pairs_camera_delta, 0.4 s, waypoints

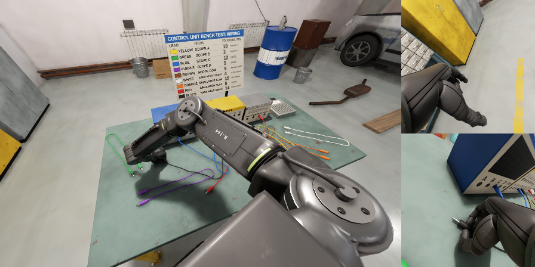R -215 129 716, -6 67 74, 54 -60 59, 3, tips 14 26 91, 16 49 92, 5 36 62, -8 34 55, -18 33 50. L -588 357 233, 2 66 75, 91 30 -29, 49, tips 13 3 105, 13 -81 105, 5 -37 62, -8 -33 56, -18 -33 50. Base. Head -35 46. Camera 604, 0 -69 -72

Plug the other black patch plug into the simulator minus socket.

R: position x=+0 y=-2 z=-2 grip=-3 thumb thumb_x=+2 thumb_y=+19 thumb_z=-12 index index_x=+4 index_y=-18 index_z=-13 middle middle_x=+0 middle_y=+0 middle_z=-3 ring ring_x=+0 ring_y=+0 ring_z=-3 little little_x=+0 little_y=+0 little_z=-1 | L: position x=+0 y=+0 z=+0 grip=-1 thumb thumb_x=+0 thumb_y=+0 thumb_z=+0 middle middle_x=+0 middle_y=+0 middle_z=+0 ring ring_x=+0 ring_y=+0 ring_z=+0 little little_x=+0 little_y=+0 little_z=+0
